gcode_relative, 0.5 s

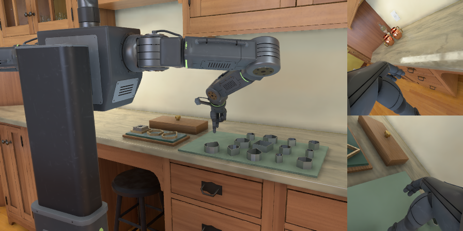R 472 -265 79, 0 1 -100, 97 25 0, 74, tips 13 -4 104, 20 82 105, 5 82 105, -9 34 55, -18 33 50. L 268 540 201, 0 0 -100, -71 -70 0, 81, tips 13 10 103, 18 -89 104, 3 -90 105, -11 -90 102, -24 -88 86. Base. Camera -660 -617 403, 88 42 -22, 43 -90 -3

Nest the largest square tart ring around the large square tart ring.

T1 G91 G1 X-5.3 Y-119.4 Z-6.0 A0.1 B0.1 C-19.9 S73.7
T2 G91 G1 X-0.2 Y-0.3 Z0.2
